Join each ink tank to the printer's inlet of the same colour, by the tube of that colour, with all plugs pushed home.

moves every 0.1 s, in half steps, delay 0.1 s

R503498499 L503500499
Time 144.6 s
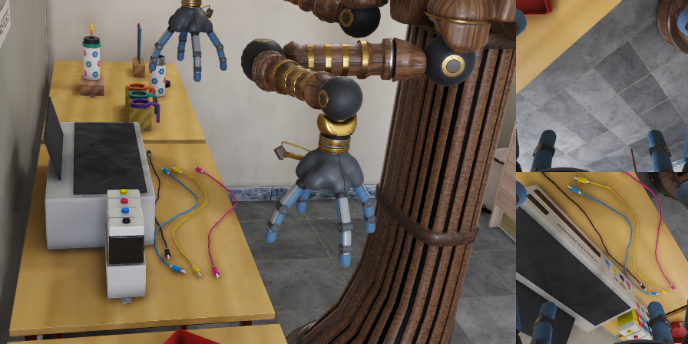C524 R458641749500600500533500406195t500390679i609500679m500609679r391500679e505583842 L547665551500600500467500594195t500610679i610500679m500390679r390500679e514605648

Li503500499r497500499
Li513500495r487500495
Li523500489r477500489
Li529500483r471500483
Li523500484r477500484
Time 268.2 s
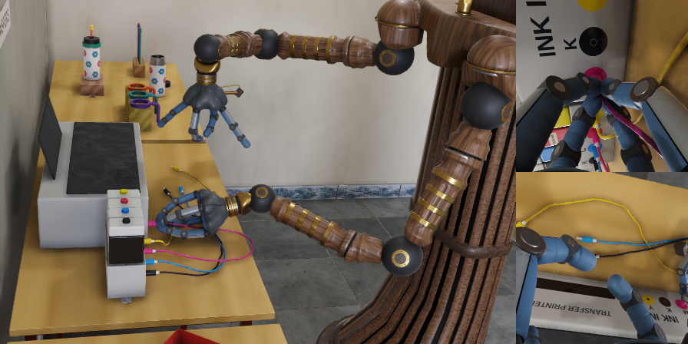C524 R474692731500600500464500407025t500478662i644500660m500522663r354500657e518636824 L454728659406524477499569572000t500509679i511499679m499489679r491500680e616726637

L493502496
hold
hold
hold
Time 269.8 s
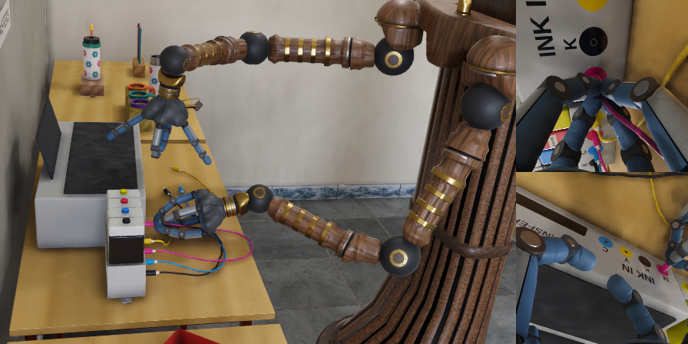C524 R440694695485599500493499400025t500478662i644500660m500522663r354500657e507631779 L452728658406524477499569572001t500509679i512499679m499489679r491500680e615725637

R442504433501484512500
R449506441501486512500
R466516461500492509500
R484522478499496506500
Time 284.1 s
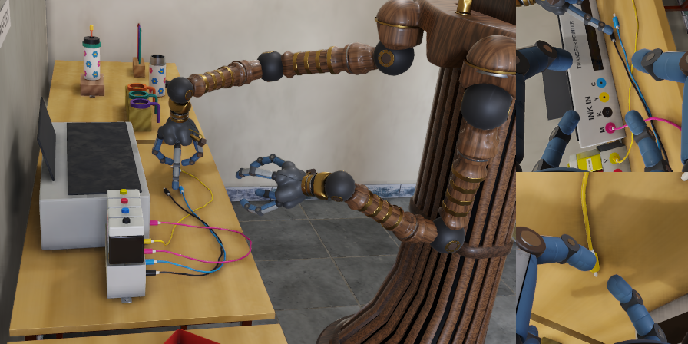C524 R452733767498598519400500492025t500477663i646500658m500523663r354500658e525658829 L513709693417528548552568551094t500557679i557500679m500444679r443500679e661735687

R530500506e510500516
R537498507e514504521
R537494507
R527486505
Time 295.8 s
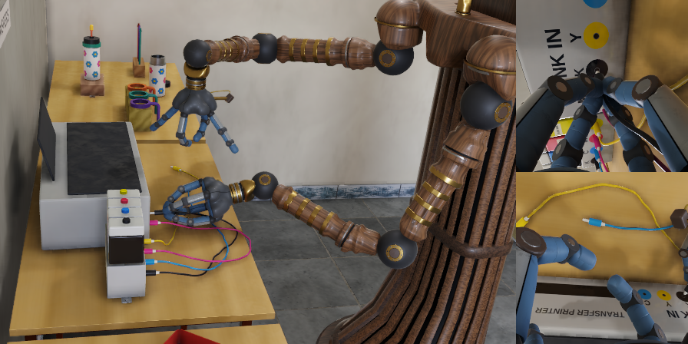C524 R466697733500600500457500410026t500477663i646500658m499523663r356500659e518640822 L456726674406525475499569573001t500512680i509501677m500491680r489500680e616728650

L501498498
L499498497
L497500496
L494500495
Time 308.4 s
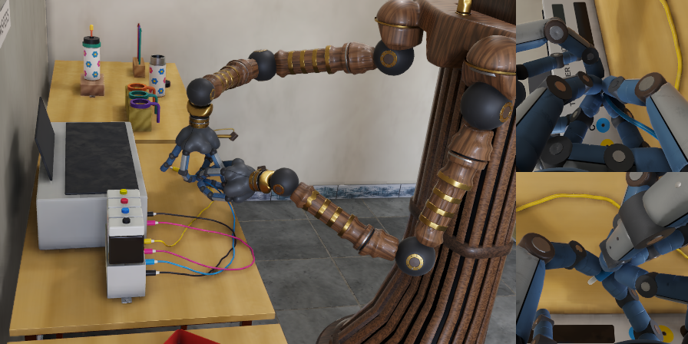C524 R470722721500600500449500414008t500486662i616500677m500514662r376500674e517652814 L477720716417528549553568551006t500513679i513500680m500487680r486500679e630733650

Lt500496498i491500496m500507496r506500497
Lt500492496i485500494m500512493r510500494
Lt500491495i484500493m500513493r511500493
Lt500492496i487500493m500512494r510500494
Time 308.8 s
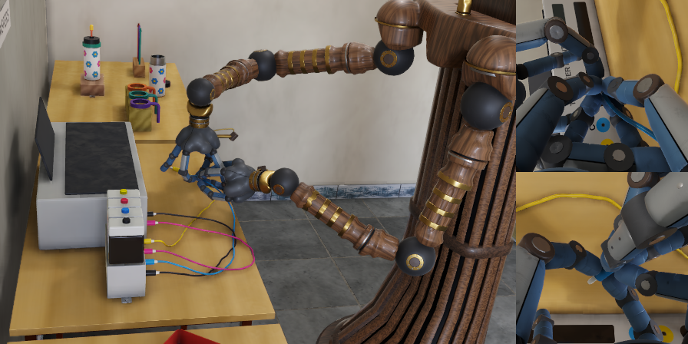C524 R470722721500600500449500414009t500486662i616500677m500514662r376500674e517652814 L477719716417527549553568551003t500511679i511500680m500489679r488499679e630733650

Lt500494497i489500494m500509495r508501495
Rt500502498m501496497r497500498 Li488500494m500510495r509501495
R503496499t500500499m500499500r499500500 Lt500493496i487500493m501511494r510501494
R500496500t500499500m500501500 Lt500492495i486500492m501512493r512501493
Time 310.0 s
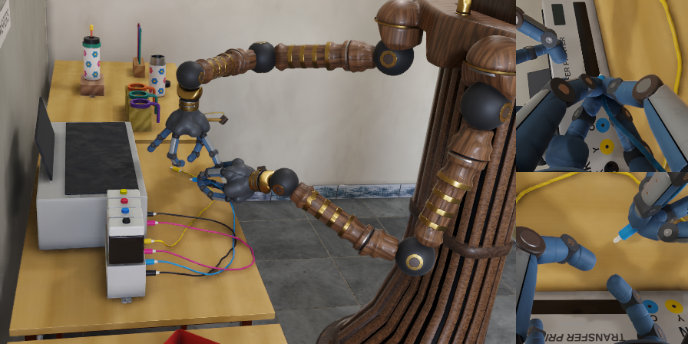C524 R460705728500600500449500414025t500477663i641500662m500522663r357500660e516643816 L477720716417528549553568551001t500511679i510501679m500490679r488499679e630733650

R485442548500496500500i507500494 L498500495500496500500
R494462566500494500500 L488502492500488500500
R499478582502494501500r497500497e522488554 L477504484502480501500
R504488585502494501500i505500496e526492556 L470506480501474503500t500491495i485499491m500514492r513501492
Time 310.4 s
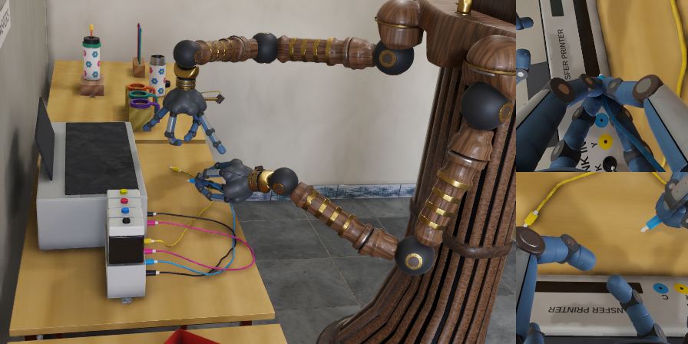C524 R458698744499600500453500412025t500477663i641500662m500522663r357500660e519638826 L473721713412527539546568557001t500511679i510501679m500490678r488499679e629733651

R507490575500492500500i505500496e528498552 L465506476499468502500t500489494i483499490m500515491r515501491
R507492557e521500538 L463508475499466502500t500488493i481499489m500517490r517501490
R506496537501496498500r496500496 L463506472501466503500i481499488m500518489r518501489
R504496520 L461506471501464503500t500488493
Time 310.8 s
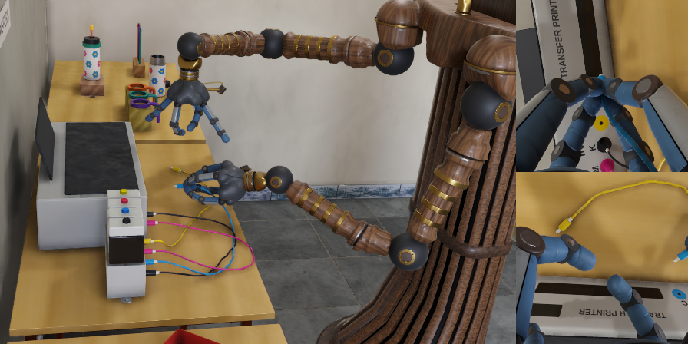C524 R459697755500600500457499410025t500477663i646500658m500522663r357500660e525638836 L465723708406526519533568565001t500511679i509501679m500490679r488499679e624732655

L460508473499464502500
L459506475499464502500
L460506473501464503500
L463504475501468503500
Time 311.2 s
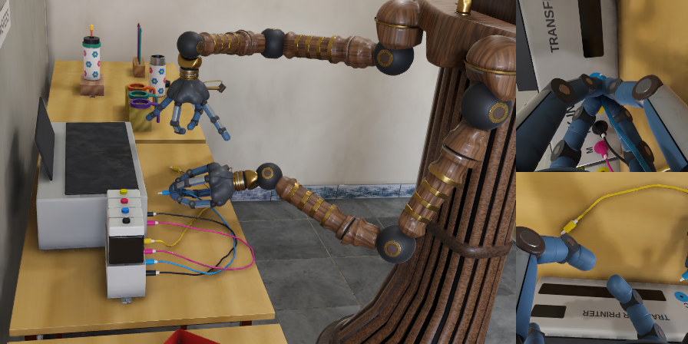C524 R458697756500600500457500410025t500477663i646500658m500522663r357500660e525638836 L455725701403525494513568572001t500511679i509501679m500490679r488499679e615729660

L468504479499470502500
L475502483500476500500t500490494i483499490m500515491r515501491
L485500490500484500500t500489493i482499488m500517489r517501489
L493498492t500490494i483499490m500515491r515501491
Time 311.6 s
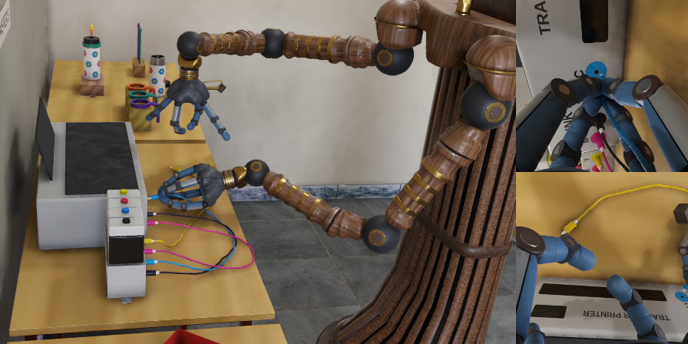C524 R458697756500600500457500410025t500477663i646500658m500522663r357500660e525638836 L448726697406524477500569573001t500511678i509501679m500490678r488499678e606724664

L500498496500496500500t500492495i486499492m500513493r513501493
hold
hold
Lt500491495
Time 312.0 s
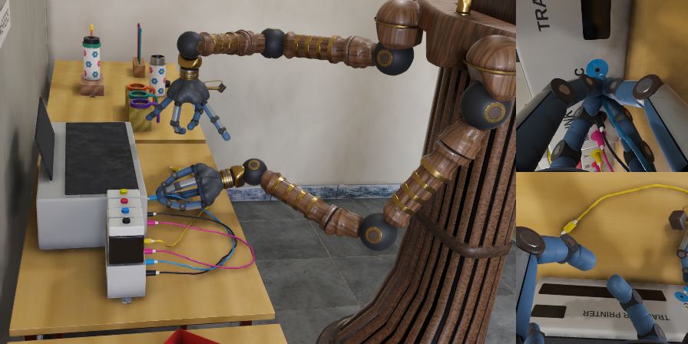C524 R459697756500600500457500410025t500477663i646500658m500522663r357500660e525638836 L448726697406524475499569573001t500511679i509501679m500490679r488499679e605724664

L500498500
L496496500
L492494498
L488494496
L488496496
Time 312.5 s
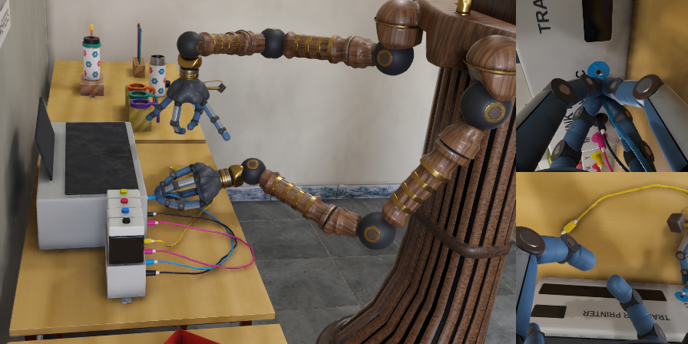C524 R459697756500600500457500410025t500477663i646500658m500522663r357500660e525638836 L446725697406524475499569573001t500511679i509501679m500490679r488499679e603723664

L490500497
L493504496
L496508496t500490495i485499491m500513492r514501492
L494508495t500489494i483499490m500515491r515501491
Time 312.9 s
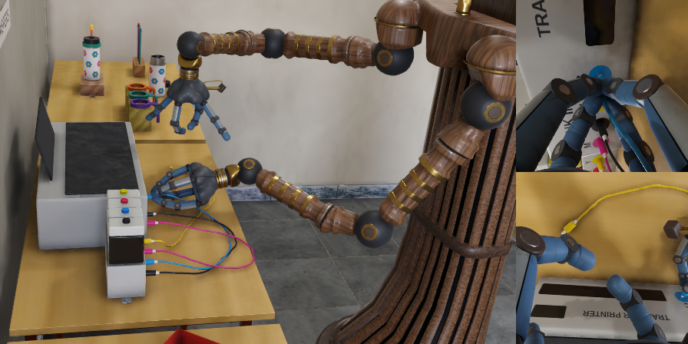C524 R459697756500600500457500410025t500477663i646500658m500522663r357500660e525638836 L445726697406524475499569573001t500511679i509501679m500490679r488499679e602722664

L492506494t500488493i482499488m500517489r517501489
L479504489t500487493i481499488m500518489r518501489
L460506482
L468504484t500487492
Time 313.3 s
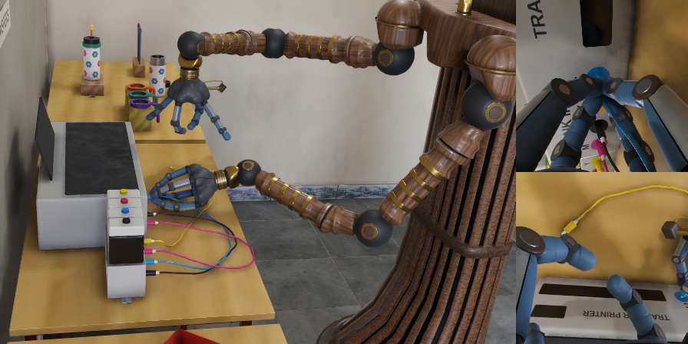C524 R459697756500600500457500410025t500477663i646500658m500522663r357500660e525638836 L442727696406524475498569572001t500512679i509501679m499491678r488500679e599721664

L491502491
L500502496
hold
hold
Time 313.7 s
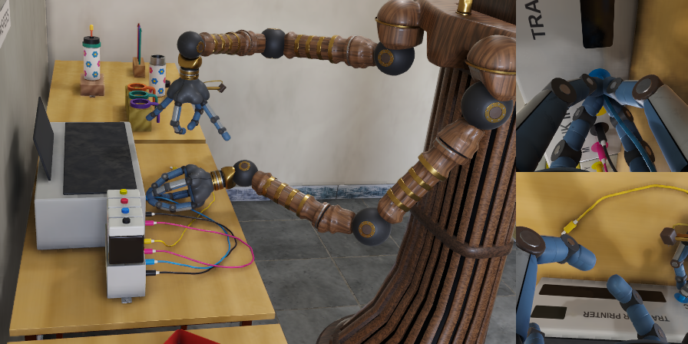C524 R458697756500600500457500410025t500477663i646500658m500522663r357500660e525638836 L441727696406524475498569572001t500512679i509501679m499491678r488500679e599721664

hold
hold
L502502496t500490494i486499491m501513493r514500492
Lt500492496i489499494m501509495r511500494
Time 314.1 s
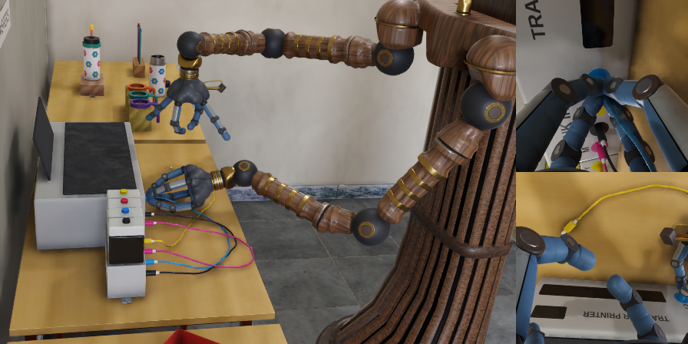C524 R458697756500600500457500410025t500477663i646500658m500522663r357500660e525638836 L441727696406524475498569573001t500512679i509501679m500491678r487500679e600721664

L504500497t500494496i491499495m500507496r509500495
L505500498t500495497i493499496m500505497r507500496
Lt500496498i494499497m500504498r505500497
Li495499497
Lm500503498
Lt500496498i496499498m500503499r504501498
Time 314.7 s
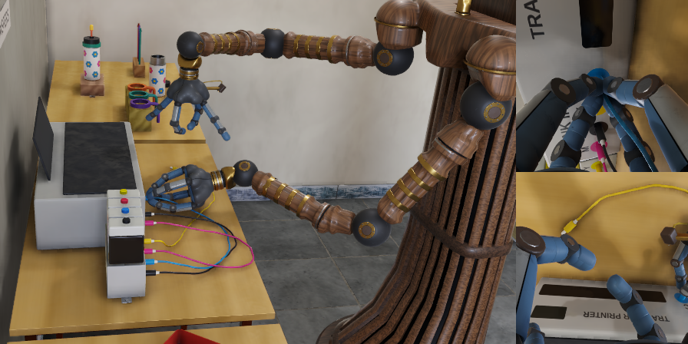C524 R458697756500600500457500410025t500477663i646500658m500522663r357500660e525638836 L441727696406524475499569573002t500512680i510501679m500490679r487499679e600721664

R503500499 Lt500497498i496499498m500502499
R500506504 Lt500509501i508499501m500491502r492501501
R496516512500502500500 L505498498t500526502i533499504m500468503r472501502
R489534521500504500500 L509496500t500539500i541499500m500452503r458501500
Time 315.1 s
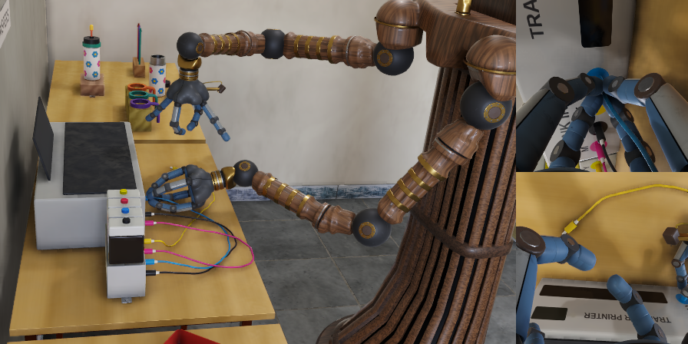C524 R457700758500600500456500410025t500477663i646500658m500522663r357500660e525639836 L442727696406524475499569573035t500528681i526500682m500474681r473500680e600721664

R485552530499504502500 L509492500t500535500i533500499m500467499r466500499
R480564539501506503500e512530508 L511490501t500521498i523500497m500478497r478500498e496498494
R478570543502508501500e511530505 L514488503t500510498
R479566541500506500500e508532502 L520480505t500505498r495500500
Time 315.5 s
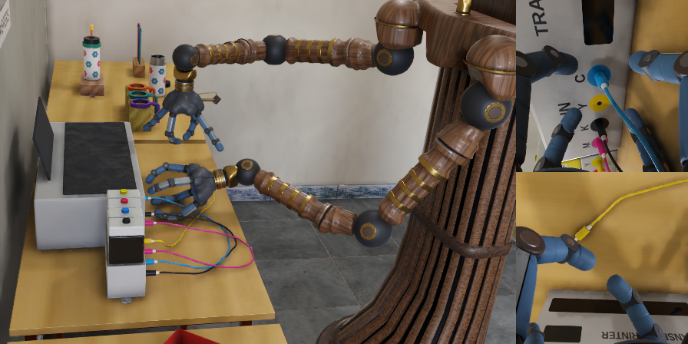C524 R452715767500600500452500412025t500477663i646500658m500522663r357500660e528646838 L445725696406525476499569573092t500557679i555500679m500445679r445500679e601722663

R482556536499504502500e508530502 L528466507t500502499
R489538526501504503500e504520500 L538454510500504500500t500500501
R495520513 L546448514500508500500t500499500i501500500
R500508504 L554458521500514500500t500499500
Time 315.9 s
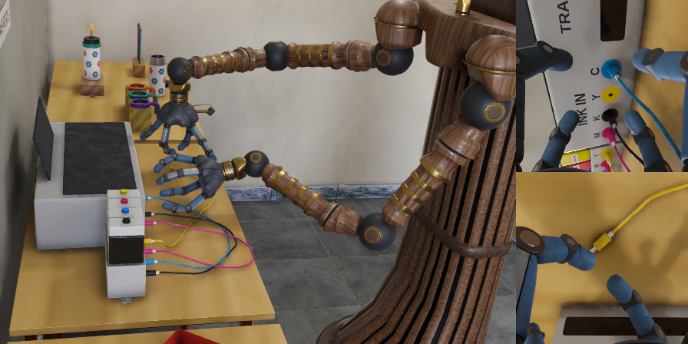C524 R450723772500600500450500414025t500477663i646500658m500522663r357500660e530650840 L452717699406525479502569573094t500557679i556500679m500444679r443500679e606725663

L558468527500522500500
L561480535500530500500
L562490538500534500500
L563494539500536500500
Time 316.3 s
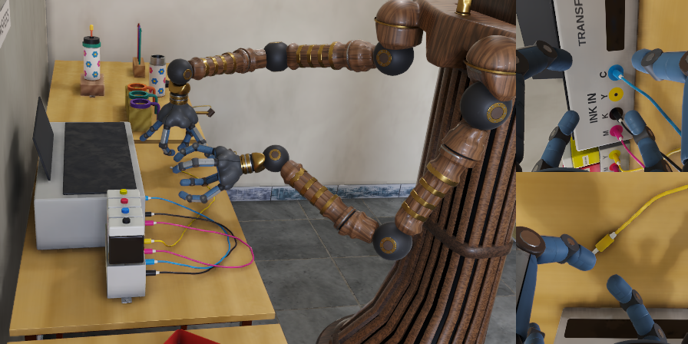C524 R449723772500600500450500414025t500477663i646500658m500522663r357500660e530650840 L466712708403526502520569570094t500557679i557500679m500443679r443500679e619730661

L567492540500536500500
L570490544500536500500
L572490548500536500500
L576492549501534498500
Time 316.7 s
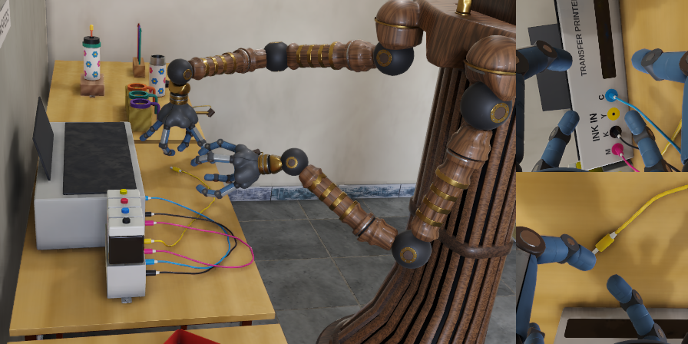C524 R449723772500600500450500414025t500477663i646500658m500522663r357500660e530650840 L480710718407526525536569563094t500557679i557500679m500443679r443500679e632735661

L579492553501532498500
L573492550500530500500
L565494544500526500500
L546496530501518498500
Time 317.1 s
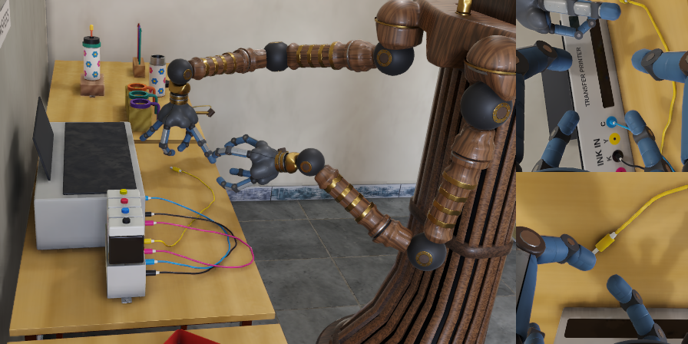C524 R450723772500600500450500414025t500477663i646500658m500522663r357500660e530650839 L497709731415527546551568553094t500557679i557500679m500443679r443500679e643737664

L527498518501512498500
L513498509
hold
hold
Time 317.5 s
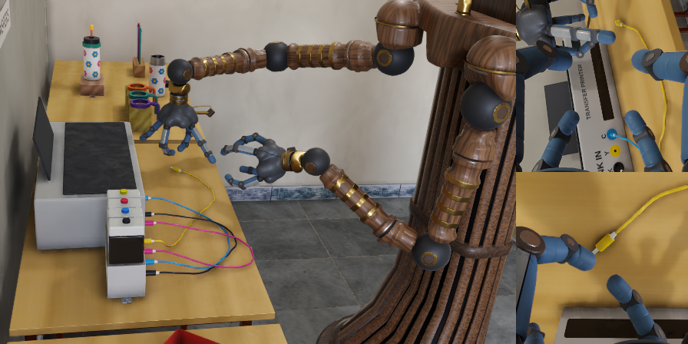C524 R449723772500600500450500414025t500477663i646500658m500522663r357500660e530650839 L500709732417528549553568551094t500557679i557500679m500443679r443500679e645737665

hold
R503508499 Lt500495500i494500500m500505500r506500500
R501522498 Lt500489500i489500500m500511500r511500500
R501540498 Lt500489500i488500500m500512500r512500500
R501552498 Lt500499500i498500500m500501500r502500500
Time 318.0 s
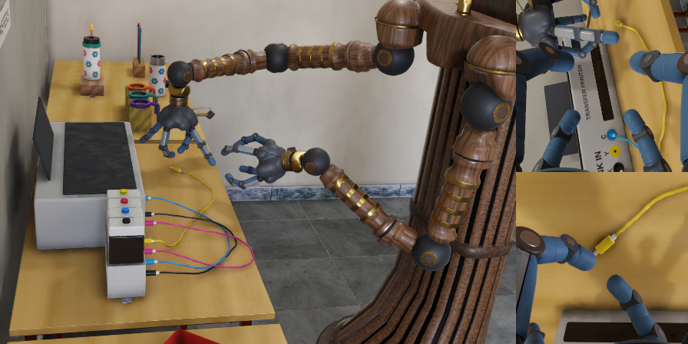C524 R449729772500600500450500413025t500477663i646500658m500522663r357500660e530653838 L500709732417528549553568551076t500548679i548500679m500452679r452500679e645737664

R501554498 Lt500493498i489500497m500510497r511500497
R501546498e499520488 Lt500498500i497500500m500502500r503500500
R503530499 Lt500496500i497500500m500504500r503500500
R503514499 Lt500499500i497500500m500502500r503500500
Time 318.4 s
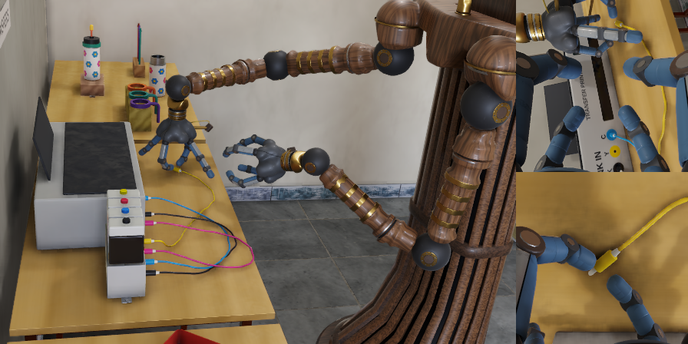C524 R449739772500600500450500413025t500477663i646500658m500522663r357500660e530658837 L500709732417528549553568551068t500544678i542500678m500457678r458500678e645737665

Lt500488496i481500493m500518494r519500493
R502498501 Lt500499500i497500499m500502500r503500499
R502498501 Lt500492498i489500496m500512496r511500496
Lt500506503i511500504m500491504r489500504
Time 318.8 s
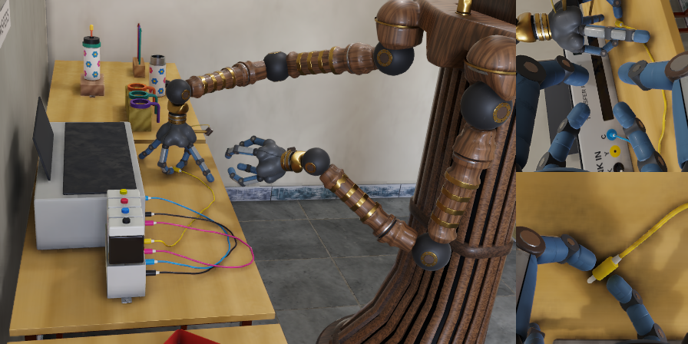C524 R449740772500600500450500414025t500477662i646500658m500522662r357500660e531659837 L500709732417528549553568551054t500539677i533500675m500465676r467500675e645737665

Rt500502500m500498500r497500497 Lt500504502
Rt500504500m500495500
Rt500504500
Rt500504500m500495500
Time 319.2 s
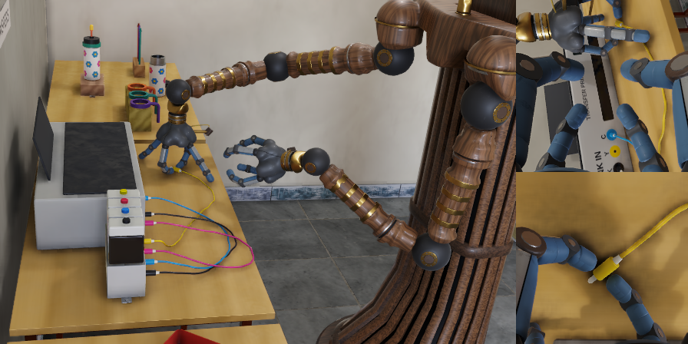C524 R449740772500600500450500414018t500481662i646500658m500519663r358500661e531659837 L500709732417528549553568551065t500542679i542500679m500458679r458500679e645737665

Rt500504500m500495500
Rt500504500m500495500
Rt500504500m500495500
Rt500500499m500499499
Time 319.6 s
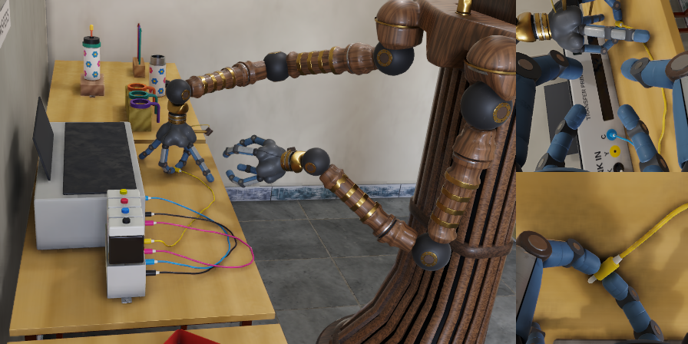C524 R449740772500600500450500414010t500484663i646500658m500514663r358500661e531659837 L500709732417528549553568551065t500543679i542500679m500458679r458500679e645737665

Rt500502498i498500501m500497497r498500498
Rt500504496i494500505m500494494r502500502
Ri492500506m500493495r506500505
R503494499i492500506r508500506
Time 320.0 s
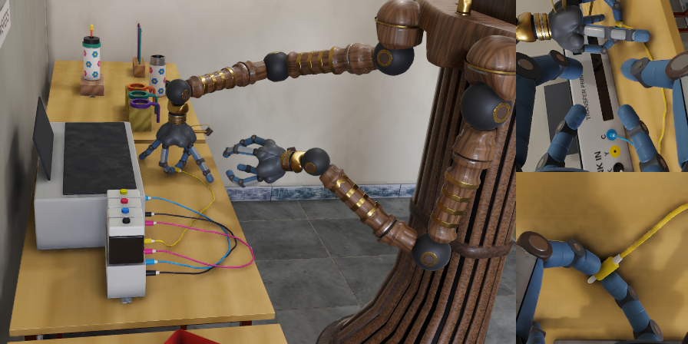C524 R449740772500600500450500414009t500485662i642500661m500514662r360500663e531659837 L500709732417528549553568551065t500543679i542500679m500458679r458500679e645737665

R503490499i492500506r508500506
R503482499i492500506r508500505
R504474497i492500505r507500505
R507462490i492500505r506500504
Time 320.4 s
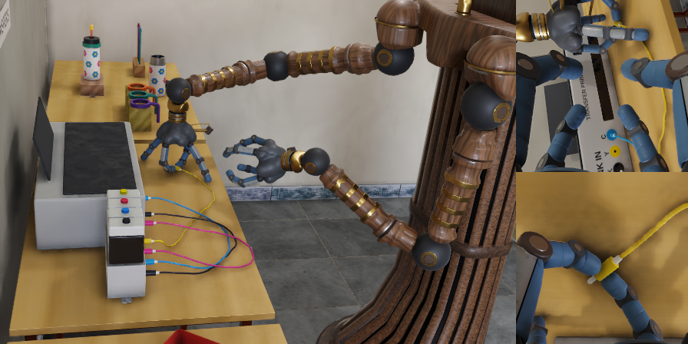C524 R449737772499600500450500413009t500485662i632500668m500513662r370500670e530657837 L500709732417528549553568551065t500543679i542500679m500458679r458500679e645737665

R516454481i492500505r507500504
R529450465i492500505r502500501e492480498
R538454452500502500500i491500505r502500501e488482492
R540460446i492500504r503500502e488488487
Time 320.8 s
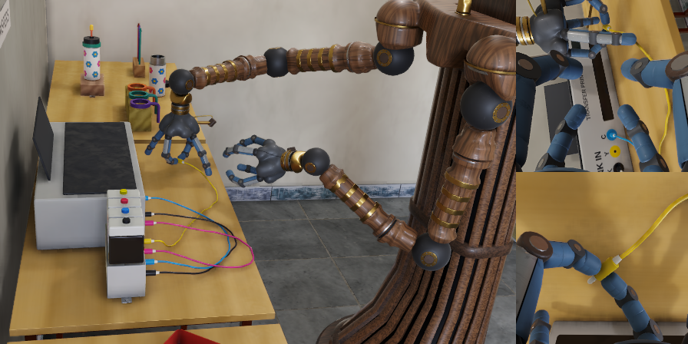C524 R453728767499600500449500414009t500485662i623500673m500513662r375500673e529653838 L500709732417528549553568551065t500543679i542500679m500458679r458500679e645737665

R540470448e489496486
R529480461e489498486
R519488476499502497500i498500501r500500499e492498489
R510492489
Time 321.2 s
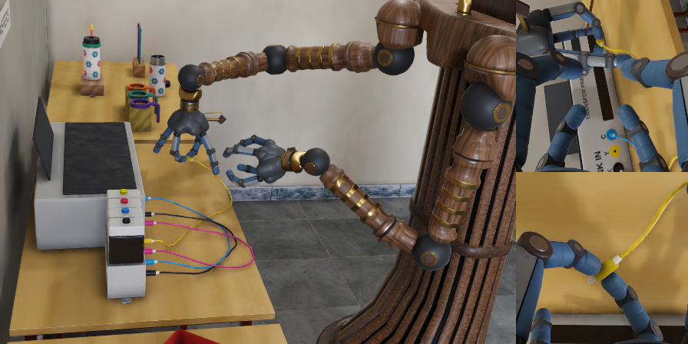C524 R460722757499600500448500414009t500485662i617500677m500513662r378500675e528652836 L500709732417528549553568551065t500543679i542500679m500458679r458500679e645737665

R504496496r500500499
Rr504500502
Rr506500503
L500500500t500497500i498500500m500503500r502500500
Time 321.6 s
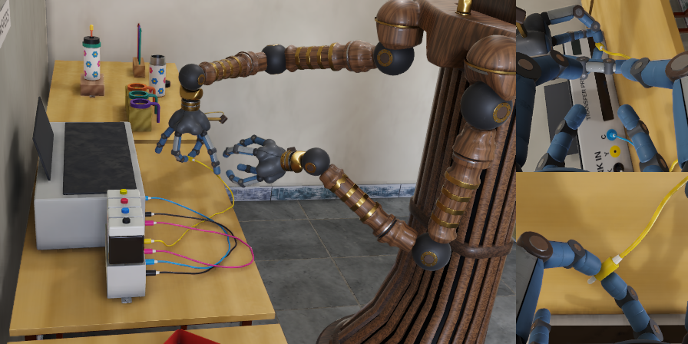C524 R461722756500600500448500415009t500485662i616500677m500513662r379500675e528652836 L500709733417528549553568551065t500543679i542500679m500458679r458500679e645737665

L487504507t500495500i496500500m500505500r505500500
L472510520t500495500i495500500m500506500
L447518534t500495500i495500500m500506500r505500500
L427524544t500495500i495500500m500506500r505500500e407480471
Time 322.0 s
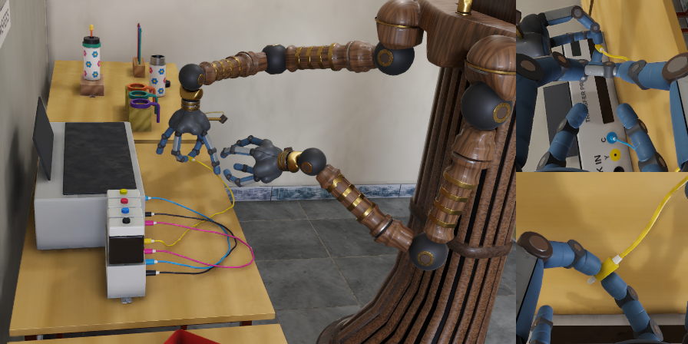C524 R461722756500600500448500414009t500485662i616500677m500513662r383500677e528652836 L492711737417528549553568551054t500537679i538500679m500463679r462500679e637735662

L418526548t500495500i495500500m500506500r505500500
L418526548t500495500i495500500m500506500r505500500
L430522545t500495500i495500500m500506500r505500500
L444516535t500495500i495500500m500506500r505500500
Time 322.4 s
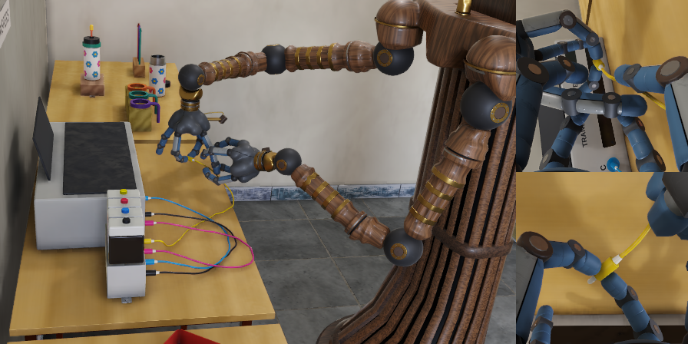C524 R460722756500600500448500414009t500485662i616500677m500513662r383500677e528652836 L474718748417528549553568551041t500531679i532500679m500470679r468500679e616729659

L464510522t500495500i495500500m500506500r505500500
L481504511t500495500i495500500m500506500r505500500
L495500502t500495500i495500500m500506499r505500500
L500498500t500495500i495500500m500506499r505500500
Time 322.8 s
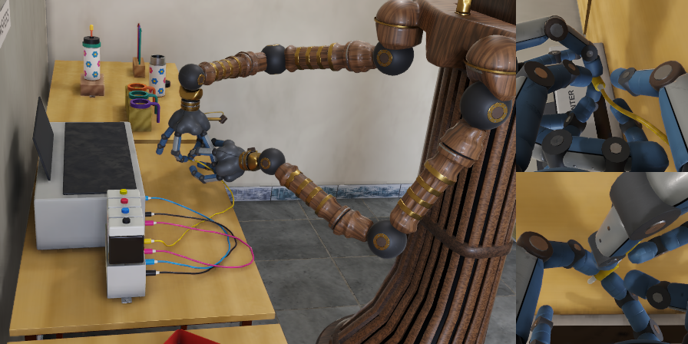C524 R461722756500600500448500414009t500485662i616500677m500513662r383500677e528652836 L468719751417528549553568551028t500524679i527500679m500477679r474500679e610727660

Lt500495500i495500500m500506500r505500500
Lt500495500i495500500m500505500r505500500
L500500500t500495500i495500500m500505500r506500500
Lt500495500i494500500m500506500r506500500
